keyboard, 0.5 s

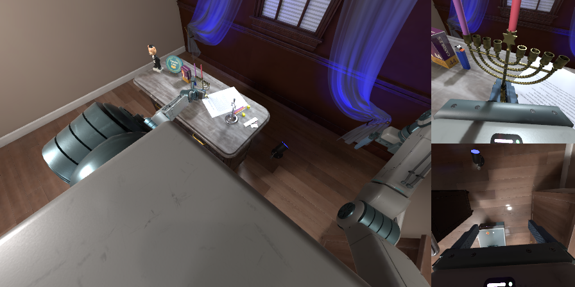R 632 527 259, 0 100 0, 73 0 -68, 110. L -88 699 844, 38 47 79, 90 -1 -43, 9. Camera 1612, 0 86 51, 100 0 0

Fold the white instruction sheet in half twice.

L> r34 x8
